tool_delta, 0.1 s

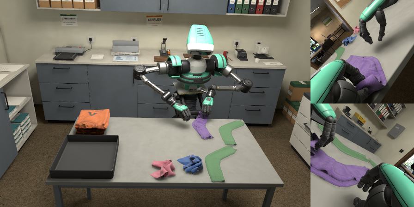R 261 957 1719, 31 93 -21, 78 -38 -50, 20, tips 15 29 124, 21 65 125, 4 65 125, -13 65 122, -28 68 110. L 411 967 1824, -10 97 -23, 38 25 89, 1, tips 17 -42 123, 21 -60 126, 4 -57 125, -13 -52 122, -28 -53 109. Base. Camera 1012, 1 44 90, 100 -3 0

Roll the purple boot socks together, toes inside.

R500500500500500500501t500500500i500500500m500500500r500501500l500500500 L500494498484501500499t502476488i499519492m501509496r500499500l500499500 B500500500
